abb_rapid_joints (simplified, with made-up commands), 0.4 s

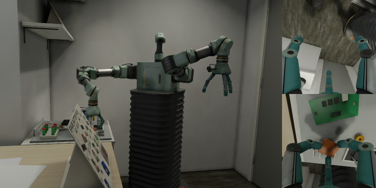R joints 89 42 -109 103 -120 85 17, 485 -222 47, 0 -1 -100, -94 -35 0, 46, tips 0 -29 134, 29 14 136, -29 14 136. L joints 99 1 65 106 17 143 101, 331 501 333, 0 0 -100, 0 -100 0, 142, tips 0 82 147, 71 -41 147, -71 -41 147. Torso joints 321. Base. Camera 1593 737 470, -86 -48 -13, -49 87 3
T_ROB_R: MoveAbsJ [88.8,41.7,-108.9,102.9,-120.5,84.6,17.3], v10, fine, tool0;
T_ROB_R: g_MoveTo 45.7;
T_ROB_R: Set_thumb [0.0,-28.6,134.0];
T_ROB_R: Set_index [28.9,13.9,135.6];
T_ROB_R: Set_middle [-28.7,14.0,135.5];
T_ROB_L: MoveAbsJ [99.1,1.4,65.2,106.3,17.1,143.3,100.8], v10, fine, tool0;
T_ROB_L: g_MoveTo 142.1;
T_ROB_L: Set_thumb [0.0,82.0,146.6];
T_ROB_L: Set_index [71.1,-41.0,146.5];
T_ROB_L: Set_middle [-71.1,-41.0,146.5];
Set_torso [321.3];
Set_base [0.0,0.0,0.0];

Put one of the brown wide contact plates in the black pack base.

T_ROB_R: MoveAbsJ [95.2,51.2,-104.4,120.4,-124.9,97.2,51.6], v300, fine, tool0;
T_ROB_R: g_MoveTo 31.3;
T_ROB_R: Set_thumb [0.0,-27.4,133.6];
T_ROB_R: Set_index [20.8,11.5,132.8];
T_ROB_R: Set_middle [-20.7,12.4,132.8];
